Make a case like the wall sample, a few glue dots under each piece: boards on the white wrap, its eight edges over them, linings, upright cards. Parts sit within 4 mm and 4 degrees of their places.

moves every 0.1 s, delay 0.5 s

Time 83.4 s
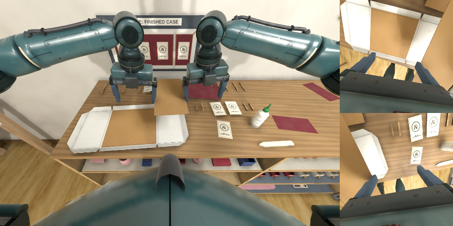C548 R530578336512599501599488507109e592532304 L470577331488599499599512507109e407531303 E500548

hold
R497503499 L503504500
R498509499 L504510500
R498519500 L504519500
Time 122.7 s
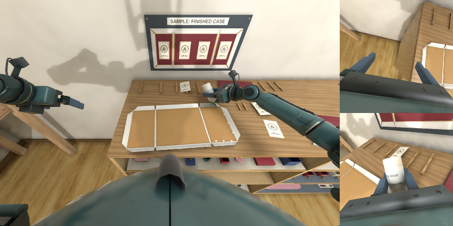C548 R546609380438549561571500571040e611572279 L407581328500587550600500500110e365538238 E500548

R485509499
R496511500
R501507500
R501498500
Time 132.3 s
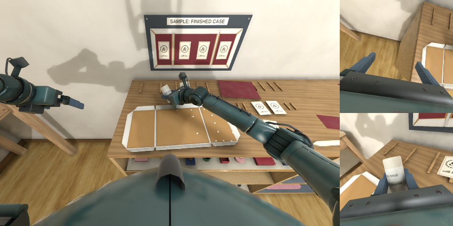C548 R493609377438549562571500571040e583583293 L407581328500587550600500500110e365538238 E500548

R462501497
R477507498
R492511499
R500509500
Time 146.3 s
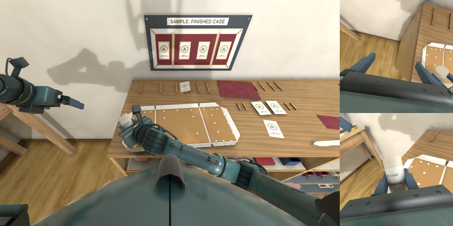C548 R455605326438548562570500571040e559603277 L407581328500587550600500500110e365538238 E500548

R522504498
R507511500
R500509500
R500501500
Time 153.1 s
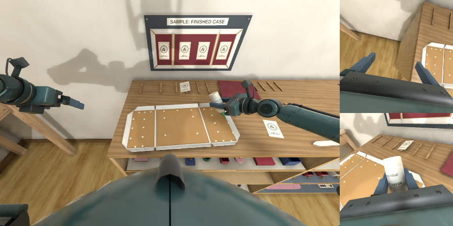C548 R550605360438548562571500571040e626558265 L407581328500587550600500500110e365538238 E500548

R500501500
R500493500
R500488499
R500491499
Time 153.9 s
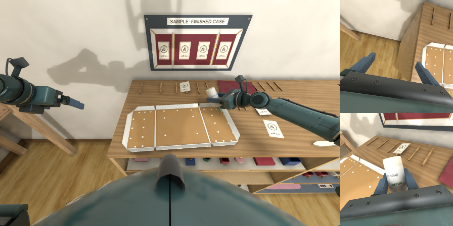C548 R550606370438548562571500571040e621562273 L407581328500587550600500500110e365538238 E500548

R483503528e480506525
R486504525
R491508515
R497512505
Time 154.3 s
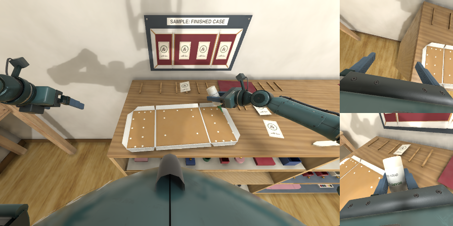C548 R549606370438549562571500571040e621562273 L407581328500587550600500500110e365538238 E500548

R500509501
R501502500
R501496499
R498490499
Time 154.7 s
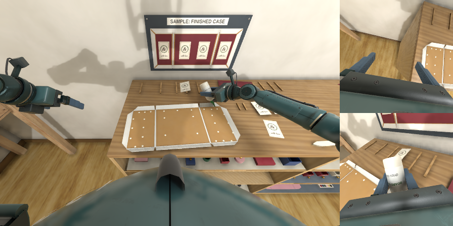C548 R543607381438548562570500571040e613564282 L407581328500587550600500500110e365538238 E500548

R486490498
R475497498
R480506499
R493511500
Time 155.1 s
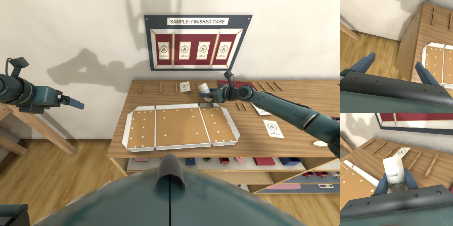C548 R543610382438549562571500571040e611566283 L407581328500587550600500500110e365538238 E500548

R501509499
R500501500
R500495499
R498489499
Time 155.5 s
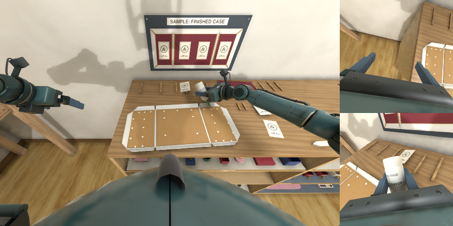C548 R535608381438548562571500571040e609565286 L407581328500587550600500500110e365538238 E500548

R486489499
R475496498e492494511
R480506499e491499509
R493511500e495504503
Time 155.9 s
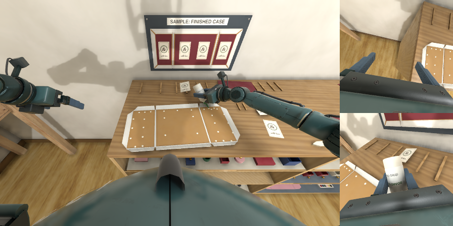C548 R535610381438549562571500571040e609566286 L407581328500587550600500500110e365538238 E500548

R500509499e498504500
R500502499
R500494500
R501489498
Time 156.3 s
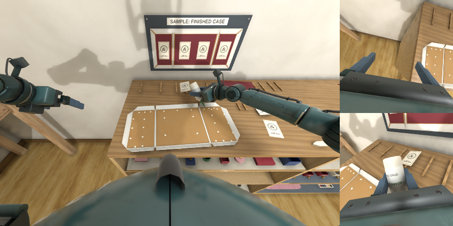C548 R528608381438549562571499571040e607563289 L407581328500587550600500500110e365538238 E500548

R508490489
R516496480
R520500475
R517502476
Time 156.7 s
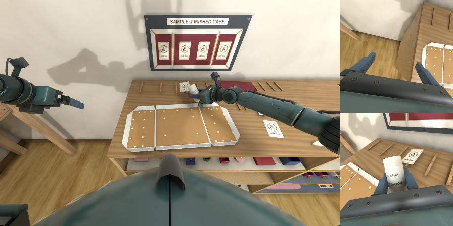C548 R528610381438549562571500571040e606564289 L407581328500587550600500500110e365538238 E500548

R510506486
R503511495
R500509500
hold
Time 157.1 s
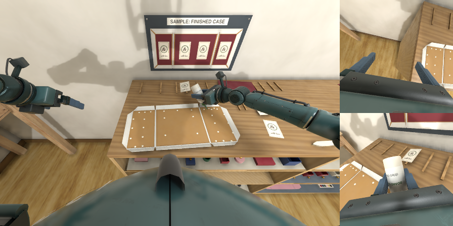C548 R533607375439549562571499570040e611563285 L407581328500587550600500500110e365538238 E500548

R500495500
R502489498
R514489489
R527496479
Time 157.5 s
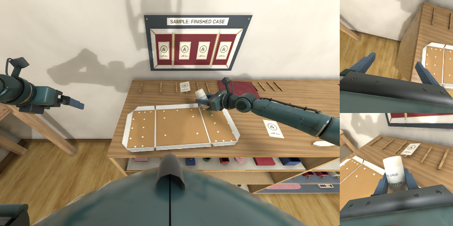C548 R536610370438548562571500571040e616562279 L407581328500587550600500500110e365538238 E500548

R532500474
R530501475
R518507485
R506512496
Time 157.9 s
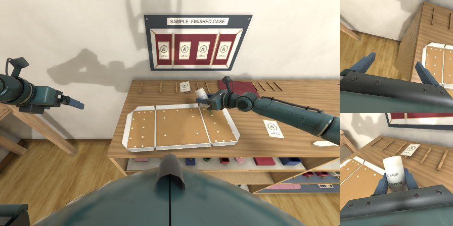C548 R537608369438548562571500571040e617562279 L407581328500587550600500500110e365538238 E500548

R500509500
hold
R500495500
R500489498
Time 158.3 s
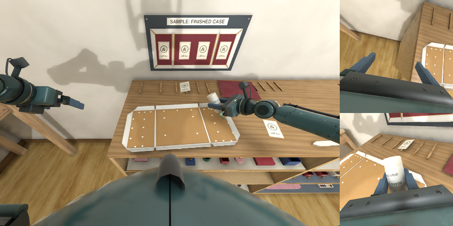C548 R550608359438548562571500571040e625557267 L407581328500587550600500500110e365538238 E500548

R500489487e507487492
R501495474
R502499468
R501501469
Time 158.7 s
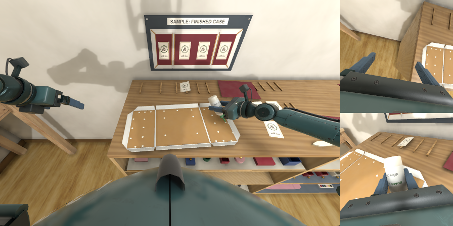C548 R551610358438549562571500571040e625559266 L407581328500587550600500500110e365538238 E500548

R500507481
R499512494
R499509500
R500502501
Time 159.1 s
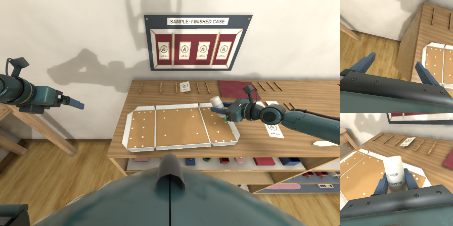C548 R552607349438548562571500571040e629553260 L407581328500587550600500500110e365538238 E500548

R501494500
R498488499
R488490495500499500500
R477496492
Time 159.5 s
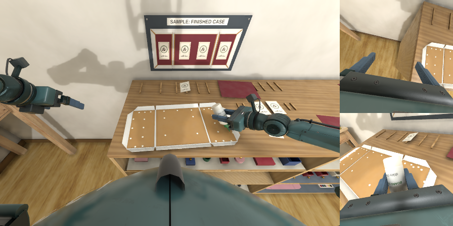C548 R551610344438548562571500571040e630554257 L407581328500587550600500500110e365538238 E500548

R473500491
R468500488
R462499485
R458499485500500500500
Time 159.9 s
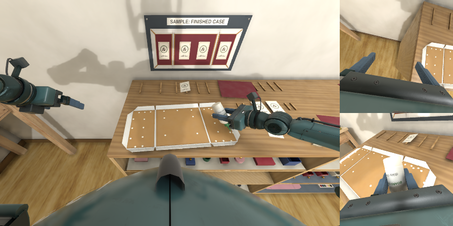C548 R551607344438548562571500571040e630553257 L407581328500587550600500500110e365538238 E500548

R458499486
R458499485
R459500484
R472505489
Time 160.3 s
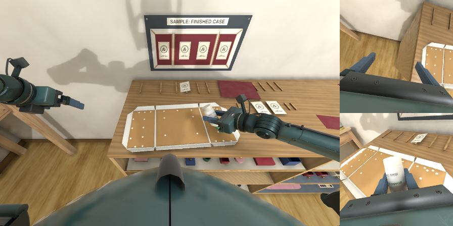C548 R536607338438548562571500571040e626565257 L407581328500587550600500500110e365538238 E500548

R489511496
R499510500
hold
R500495499
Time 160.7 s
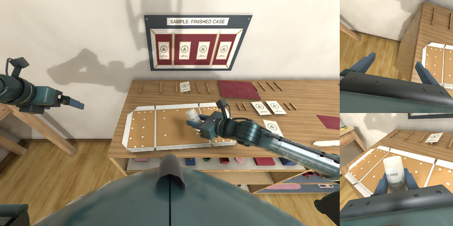C548 R520606333438548562571500571040e620576260 L407581328500587550600500500110e365538238 E500548

R500488499
R500489500
hold
hold
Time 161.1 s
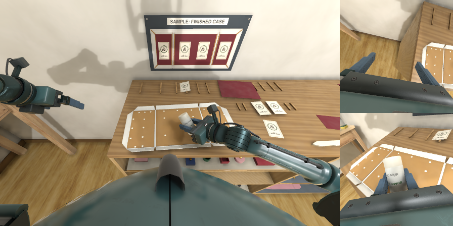C548 R515610331438548562571500571040e615583261 L407581328500587550600500500110e365538238 E500548

hold
R484500500
R467501501
R459501501499500500500
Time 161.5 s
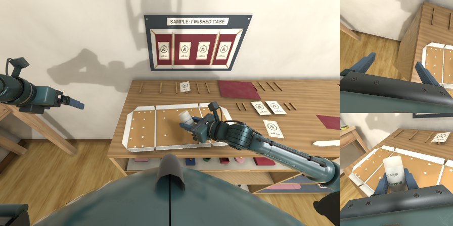C548 R515606331438548562571500571040e615582262 L407581328500587550600500500110e365538238 E500548

R463503501e468519518
R478508500
R493512500
R500508500
R500502500
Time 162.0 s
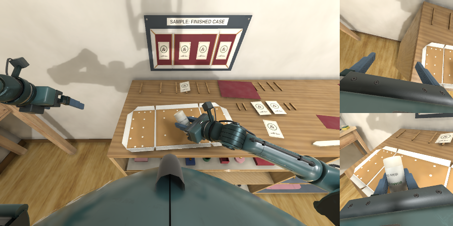C548 R508606331438548562571500571040e609587265 L407581328500587550600500500110e365538238 E500548

R500495500
R498489499
R484490499
R468496498
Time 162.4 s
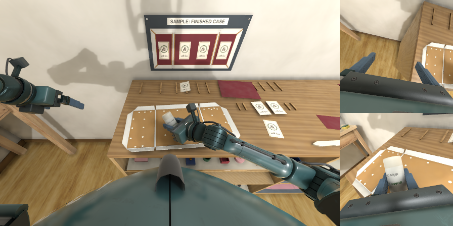C548 R498609331438549562571500571040e600593268 L407581328500587550600500500110e365538238 E500548

R460499498
R463501498
R478506499
R493512499
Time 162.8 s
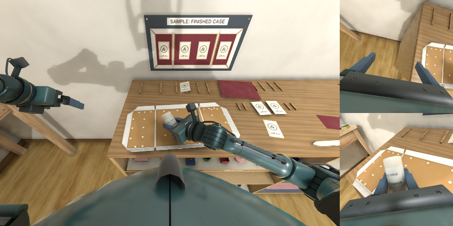C548 R497608331438549562571500571040e600593269 L407581328500587550600500500110e365538238 E500548

R500509499
R501502500
R500495500
R497489500
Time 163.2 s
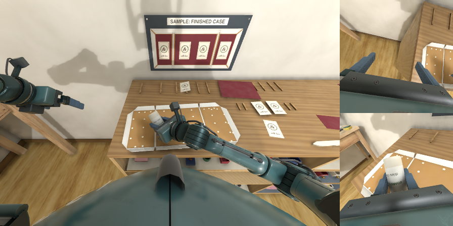C548 R483607331438549562571500571040e586599274 L407581328500587550600500500110e365538238 E500548

R483489499e485500510
R469495498
R461499498
R463501498
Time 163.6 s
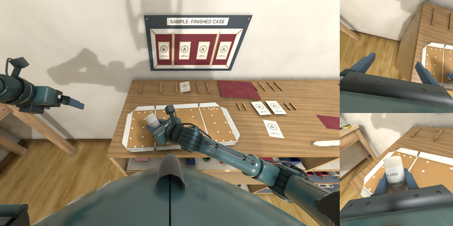C548 R481610330438549562571500571040e584600273 L407581328500587550600500500110e365538238 E500548

R477506499
R492511499
R500509499
hold
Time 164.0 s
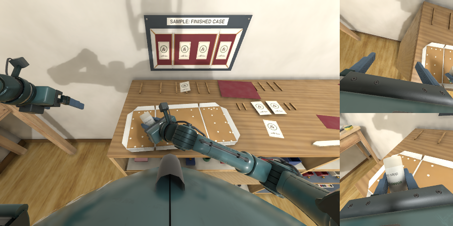C548 R474607330438549562571500571040e577600276 L407581328500587550600500500110e365538238 E500548

R501495500
R501489500
R500490500
hold
